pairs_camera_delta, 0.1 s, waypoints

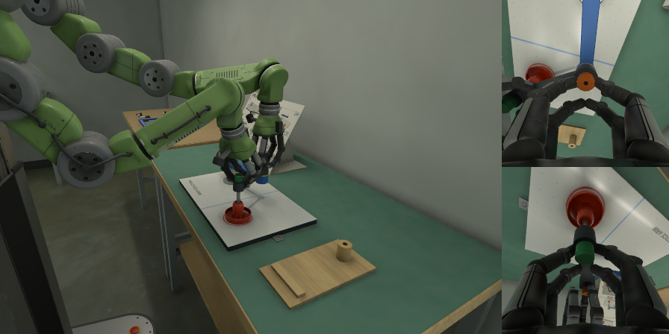R -17 29 804, 17 74 65, -86 -21 46, 19, tips 18 -17 147, 18 18 147, -18 15 146, -18 -13 146. L 49 -14 874, -2 93 38, 75 -24 62, 20, tips 18 18 147, 18 -18 146, -18 -6 143, -18 7 143. Base. Camera 461, 2 -93 -38

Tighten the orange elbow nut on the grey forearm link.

R: position x=+1 y=-2 z=-2 rotation rx=+0.5 ry=+0.7 rz=+0.4 grip=-15 thumb thumb_x=+0 thumb_y=+26 thumb_z=-12 index index_x=+1 index_y=-37 index_z=-19 middle middle_x=+1 middle_y=-39 middle_z=-28 ring ring_x=+1 ring_y=+36 ring_z=-24 | L: position x=-15 y=+2 z=-3 rotation rx=-1.1 ry=+46.3 rz=+19.0 grip=-15 thumb thumb_x=+0 thumb_y=-5 thumb_z=-2 index index_x=+0 index_y=+9 index_z=-3 middle middle_x=+0 middle_y=-1 middle_z=+0 ring ring_x=+0 ring_y=+1 ring_z=+0 | base forward=+0 left=+0 turn_left=+0.0
